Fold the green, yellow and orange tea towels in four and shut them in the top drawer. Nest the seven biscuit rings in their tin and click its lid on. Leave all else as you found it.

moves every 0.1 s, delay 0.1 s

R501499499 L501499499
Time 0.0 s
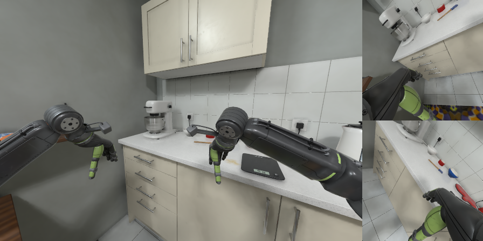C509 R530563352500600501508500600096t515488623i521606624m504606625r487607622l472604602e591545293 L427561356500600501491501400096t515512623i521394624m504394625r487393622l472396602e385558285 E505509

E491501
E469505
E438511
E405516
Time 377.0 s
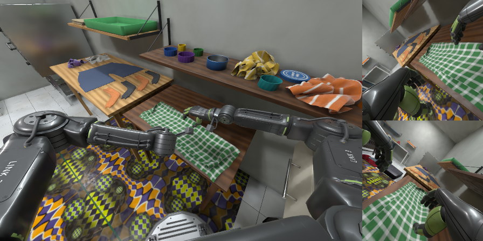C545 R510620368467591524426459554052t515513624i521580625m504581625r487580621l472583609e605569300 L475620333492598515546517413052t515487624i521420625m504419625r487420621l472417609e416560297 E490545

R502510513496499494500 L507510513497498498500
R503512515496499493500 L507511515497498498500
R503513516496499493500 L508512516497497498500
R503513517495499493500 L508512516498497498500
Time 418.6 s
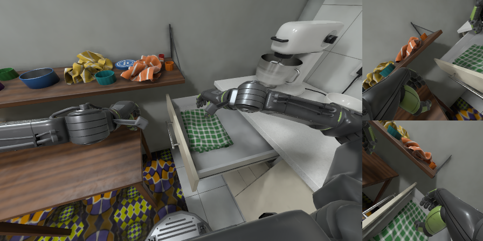C545 R522584348486595527457469585040t515519624i521574625m504575625r487575622l472577609e617558295 L455584333500594534501534406041t515481624i521425626m504425625r487425622l472424610e385544269 E488545

B501568508
B501567507
B500565507
B500562507
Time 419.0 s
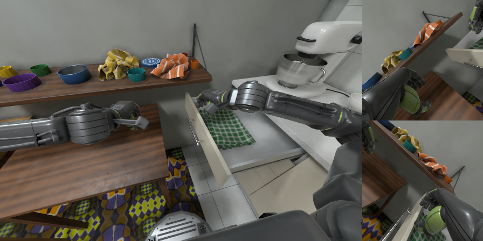C545 R523584348486595527457469585040t515519624i521574625m504575625r487575622l472577609e618558295 L456584333500594534501534406041t515481624i521425626m504425625r487425622l472424609e386544270 E488545

B500558507
B501553506
B501547505
B501540504
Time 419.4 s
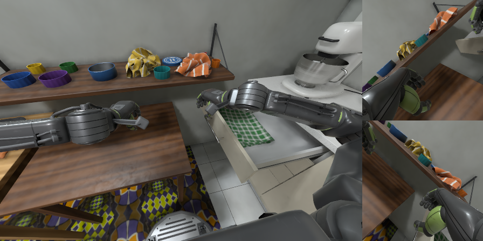C545 R523584349486595527457469585040t515519624i521574625m504575625r487575622l472577609e617558295 L456584333500594534501534406041t515481624i521425626m504425625r487425622l472424609e385544270 E488545

B500532503
B500524503
B500515502
hold
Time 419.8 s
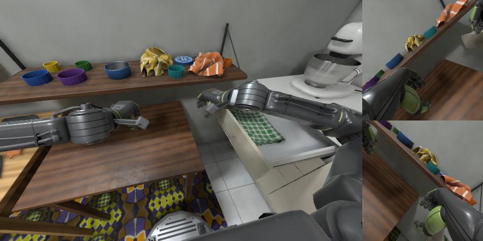C545 R523584348486595527457469585040t515519624i521574625m504575625r487575622l472577609e616558295 L456584333500594534501534406041t515481624i521425626m504425625r487425622l472424609e384544269 E488545

hold
hold
hold
hold
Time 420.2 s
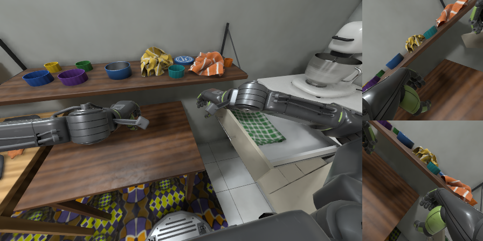C545 R523584348486595527457469585040t515519624i521574625m504575625r487575622l472577609e613558294 L455584333500594534501534406041t515481624i521425626m504425625r487425622l472424609e381543269 E488545

hold
R499497499 L499497499
R500492499e500493500 L500492499e500493500
R500485499e500485500 L500485499e500485500
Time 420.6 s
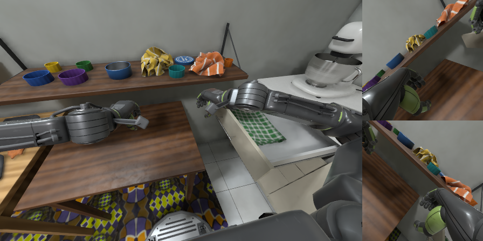C545 R523584349486595527457469585040t515519624i521574625m504575625r487575622l472577609e614558294 L456584333500594534501534406041t515481624i521425626m504425625r487425622l472424609e382544269 E488545

R500477499e500479500 L500477499e500479500
R500473499e499477501 L500473499e500477500
R500474499e499478501 L500474499e500477500
R499477499e499479501 L500478498e500479500
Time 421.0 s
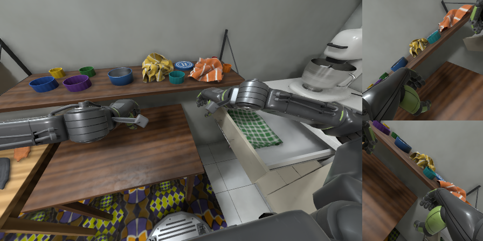C545 R523582348486595527457469585040t515519624i521574625m504575625r487575622l472577609e614559294 L456582333500594534501534406041t515481624i521425626m504425625r487425622l472424609e382544268 E488545

R499479499e500480500 L499479499e500480500
R500478499e500479500 L499478499e500480500
R500478498e500479500 L500478499e500479500
R500481498e500482500 L500482498e500482500
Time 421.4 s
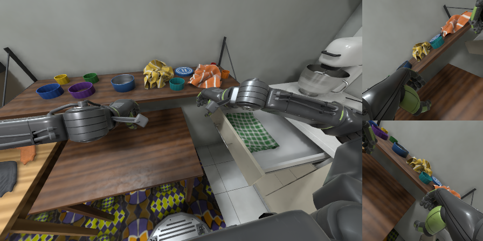C545 R523582348486595527457469585040t515519624i521574625m504575625r487575622l472577609e614559294 L455582333500594534501534406041t515481624i521425626m504425625r487425622l472424610e382544268 E488545

R500485499e500484500 L500485498e500484501
R500491499e500488500 L499491499e500489501
hold
hold
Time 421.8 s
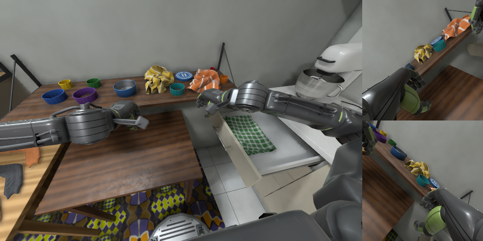C545 R523584348486595527457469585040t515519624i521574625m504575625r487575622l472577609e614559294 L455584333500594534501534406041t515481624i521425626m504425625r487425622l472424609e382544268 E488545

hold
L500497498
hold
E506488
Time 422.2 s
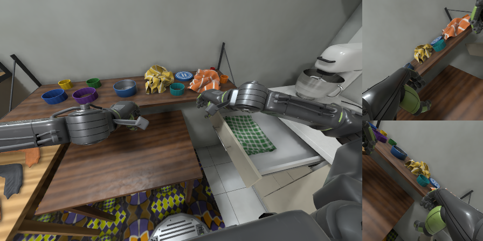C545 R523584348486595527457469585040t515519624i521574625m504575625r487575622l472577609e614558294 L456584333500594534501534406041t515481624i521425626m504425625r487425622l472424609e382543268 E488545

E518466
E529445
E532440
E523456
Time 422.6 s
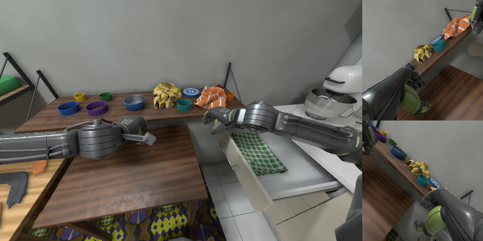C537 R532587345488595528463469588040t515519624i521574625m504575625r487575622l472577609e619561284 L464587334502594534493534406041t515481624i521425626m504425625r487425622l472424609e385547276 E492537

hold
hold
hold
hold
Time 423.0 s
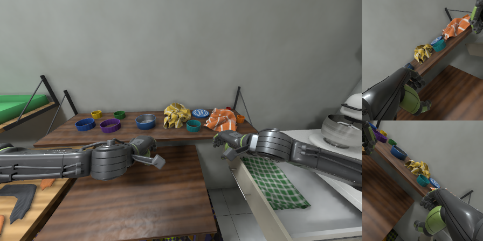C530 R539590342490595529469469590040t515519624i521574625m504575625r487575622l472577609e622564276 L470590336504594534488534407041t515481624i521425626m504425625r487425622l472424609e388549282 E496530

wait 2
R500490500t500495500i500505500m500505500r500505500l500505500 L492503495500501500500
R500479502 L483508491499502500500
R500468504501500500500 L474513486499503500500
R500461506 L467517483498504500500
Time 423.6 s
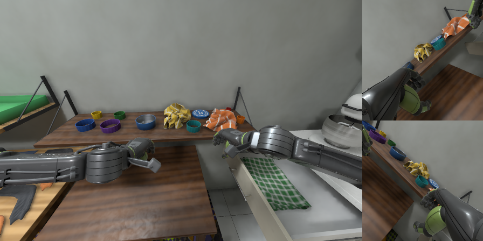C530 R539586342490595529469469590047t515516624i521578625m504578625r487579622l472581609e621563276 L467592334505594533486533407041t515481624i521425626m504425625r487425622l472424609e385551279 E496530

R502456508 L462520481498505500500
R503454511501500500500 L460521480498505500500
R507457517 L460523480498505500500
R512463524501501500500e493487509 L461523483498505500500
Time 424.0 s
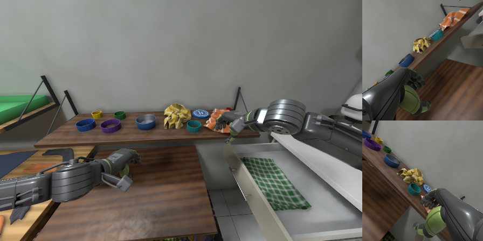C530 R540571346489595530469468590050t515514624i521579625m504579625r487580622l472582609e619557280 L454599328506595531481531407041t515481624i521425626m504425625r487425622l472424609e372557259 E496530

R517471532501501500500e492488509 L462522485498505500500
R520477538 L465521487499505500500
R522482541501500500500 L467521489499504500500
R522483542 L468521490499504501500
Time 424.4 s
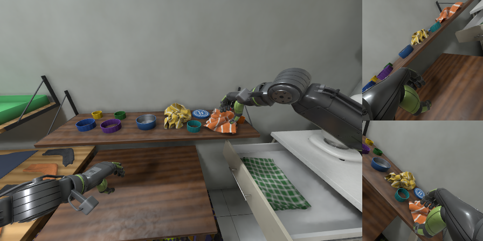C530 R547555360490595531469468590050t515514624i521579625m504580625r487580622l472582609e616553285 L436611321508596527473528408041t515481624i521425626m504425625r487425622l472424609e366561236 E496530

R521485539 L471518491499504501500
R519487534502500501500 L474516491499503500500
R515489526 L479512493500502500500
R511492519 L484509494500502500500
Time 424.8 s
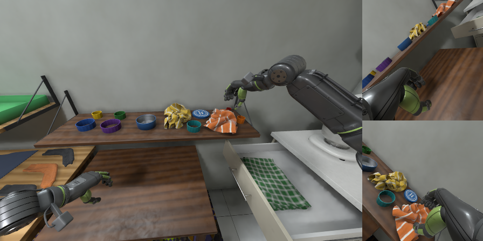C530 R555549377489594531469467589050t515514624i521579625m504580625r487580622l472582609e611551290 L423619317509596525467527409041t515481624i521425626m504425625r487425622l472424609e366562223 E496530

R506495510 L492504496
hold
L500499499
R501499498
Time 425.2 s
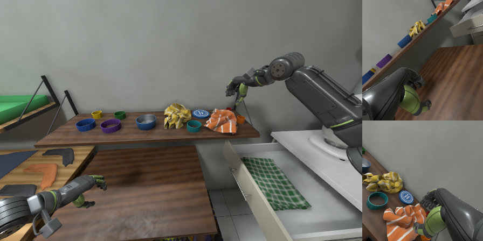C530 R558547383489594532469466589050t515514624i521579625m504580625r487580622l472582609e608550292 L418622315510596525466527410041t515481624i521425626m504425625r487425622l472424609e366561219 E496530

hold
hold
R501499499 L502499500
R502499499
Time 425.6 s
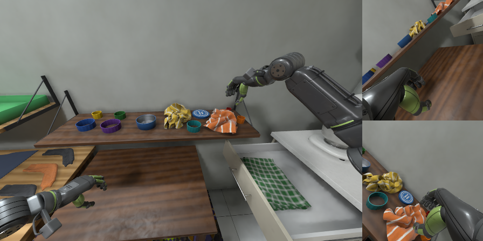C530 R558547383489594532469466589050t515514624i521579625m504580625r487580622l472582609e608551292 L418622315510596525466526410041t515481624i521425626m504425625r487425622l472424609e366561219 E496530

hold
L501499499
hold
hold
B503502504
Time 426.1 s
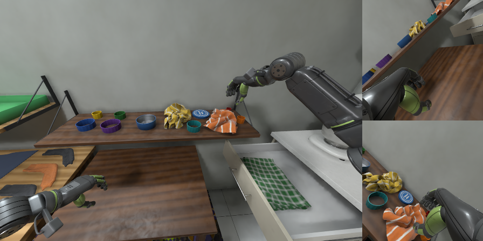C530 R559547383489594532469466589050t515514624i521579625m504580625r487580622l472582609e608551292 L419622316510596525466526410041t515481624i521425626m504425625r487425622l472424609e366561220 E496530

B513508517
B526517535
B537526551
L494504506 B543531559
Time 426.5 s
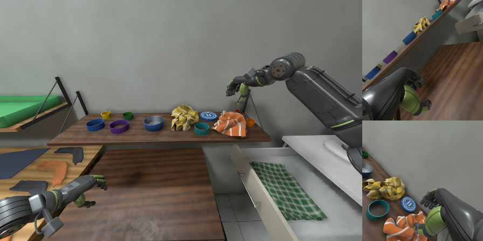C529 R558546383488594533470465589050t515514624i521579625m504580625r487580622l472582609e609551291 L418621317509596525466527410041t515481624i521425626m504425625r487425622l472424609e365562223 E496530

B544531559
B539527553
B529520540
B516511522
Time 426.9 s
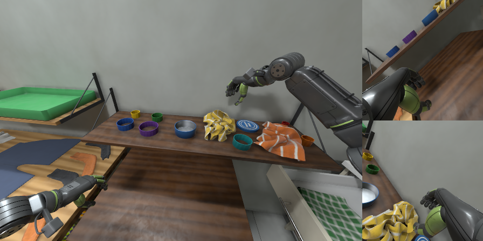C530 R559548382489594531469467589050t515514624i521579625m504580625r487580622l472582609e612550286 L419623314510597524466526410041t515481624i521425626m504425625r487425622l472424609e369561218 E496530

hold
hold
hold
hold
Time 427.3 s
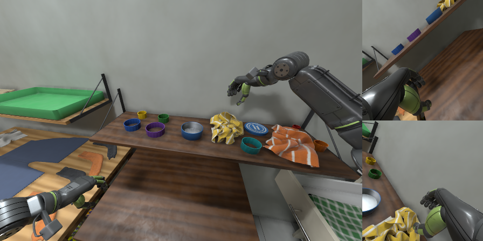C530 R560546382489594533469465589050t515514624i521579625m504580625r487580622l472582609e609551292 L419622315509596525466527410041t515481624i521425626m504425625r487425622l472424609e366561220 E496530

L497503504499500500500
hold
L499499499
hold
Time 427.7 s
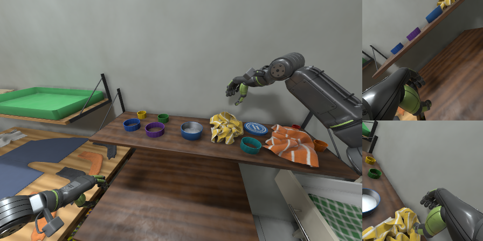C530 R559547383489594532469466589050t515514624i521579625m504580625r487580622l472582609e609551292 L419623316509597524466526410041t515481624i521425626m504425625r487425622l472424609e366561220 E496530

hold
hold
E492500
E469497
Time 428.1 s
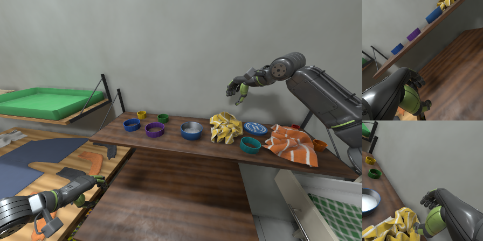C530 R559547383489594532469466589050t515514624i521579625m504580625r487580622l472582609e608551293 L419622316509597524466526410041t515481624i521425626m504425625r487425622l472424609e366561220 E496530

E442494
E425492
E431493
E455496
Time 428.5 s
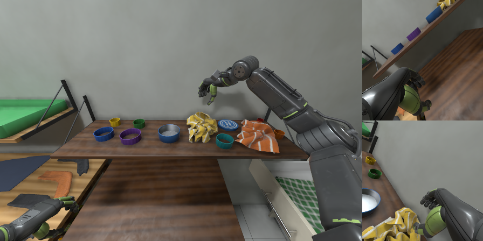C529 R521548392482594529450466579050t515514624i521579625m504580625r487580622l472582609e590551315 L400623294504597526487526404041t515481624i521425626m504425625r487425622l472424609e371562189 E483529

hold
hold
hold
hold
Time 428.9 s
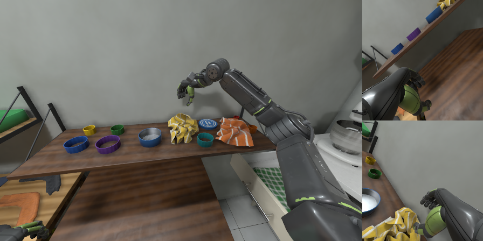C528 R502548393478594526441466573050t515514624i521579625m504580625r487580622l472582609e580551325 L393623283501597526498526403041t515481624i521425626m504425625r487425622l472424609e376562175 E476528

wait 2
R499501495501498499500t500509500i500492500m500491500r500491500l500490500
R498504491502495498500t500513500i500488500m500488500r500488500l500487500
R497507488504492496500t500502500i500498500m500498500r500494500l500495500
R496508485505489495500t501509498i500497499m500499499r500495500l501496500
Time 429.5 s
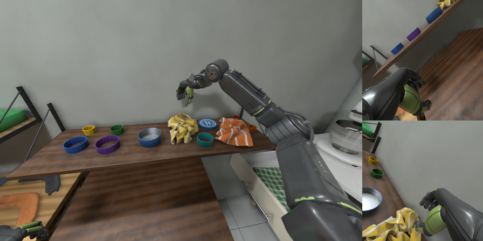C528 R501549392479594527438466570036t515521624i521572625m504572626r487572622l472573609e580552325 L393623283501597526498526403041t515481624i521425626m504425625r487425622l472424609e376562175 E476528

R494509482505488494500t500503500i500496500m500496500
R493510481505487494500t500502500i500496500m500495500
R493511480505487494500t500500501i500497501m500496500l500499500
R494510480505487494500t501509498i500496499m500498499
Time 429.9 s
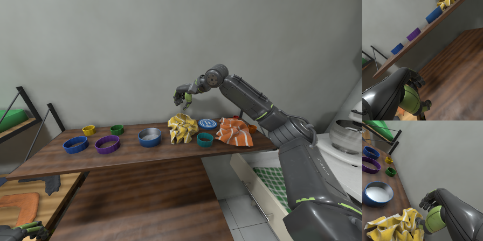C528 R499553385482593531424467556027t515526624i521568625m504568625r487568622l473570609e583554324 L393623283501597526498526403041t515481624i521425626m504425625r487425622l472424609e376562175 E476528

R494510480505487494500t500501500i500499500m500499500
R494511481505487494500t500507498i500496499m500497499
R494510481505487494500t499496501i500502500m500500501
R494510481505487494500
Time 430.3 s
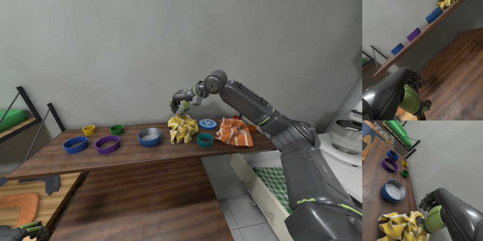C528 R496558377484592536412471537020t516530623i521565625m504566625r487567622l473570609e585557323 L393623283501597526498526403041t515481624i521425626m504425625r487425622l472424609e376562175 E476528

R494511480506487494500i500502501
R494513480506487494500
R494518482506486495500
R494526484507487496500
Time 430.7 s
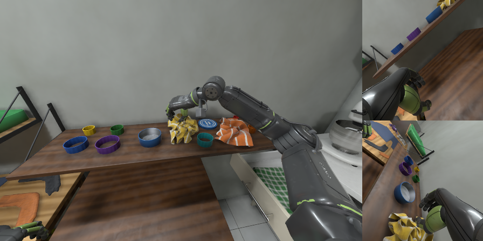C528 R493563369485590541404477517024t515527624i521567625m504567626r487567622l473570609e586559323 L393623283501597526498526403041t515481624i521425626m504425625r487425622l472424609e376562175 E476528

R495534487508488498500e512513493
R496540489508489500500
R497539491508491501500
R498535493507492501500
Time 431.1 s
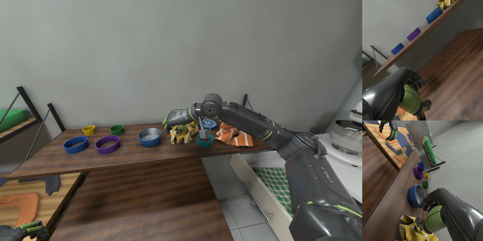C528 R490575364482586547402480499024t515527624i521566626m504567626r487567622l473570609e591564320 L393623283501597526498526403041t515481624i521425626m504425625r487425622l472424609e376562175 E476528

R499528495506494501500
R499521496504495501500
R500511498
R500503499501499500500
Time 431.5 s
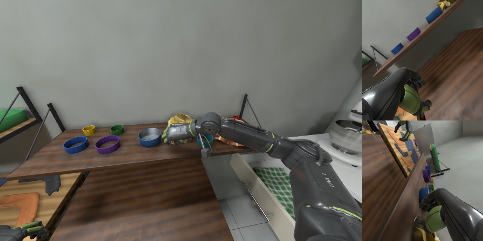C528 R489590362475581554403479485024t515527624i521566626m504567626r487567622l473570609e594570317 L393623283501597526498526403041t515481624i521425626m504425625r487425622l472424609e376562175 E476528

hold
hold
hold
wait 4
R499501506
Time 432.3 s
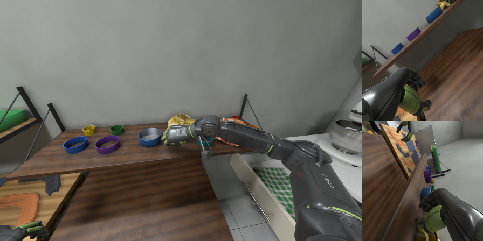C528 R488591362474580554403479484024t515527624i521566626m504567626r487567622l473570609e594570317 L393623283501597526498526403041t515481624i521425626m504425625r487425622l472424609e376562175 E476528

R497503512
R496504515
R496503515
R498501515
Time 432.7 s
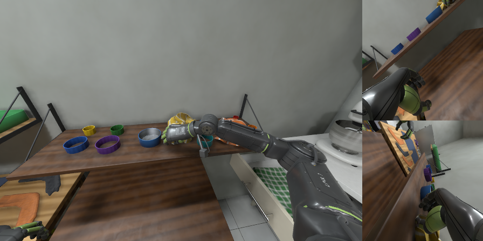C528 R487593367474580554403479484024t515527624i521566626m504567626r487567622l473570609e591571319 L393623283501597526498526403041t515481624i521425626m504425625r487425622l472424609e376562175 E476528

R499501514
R500501509
hold
Rt501498501
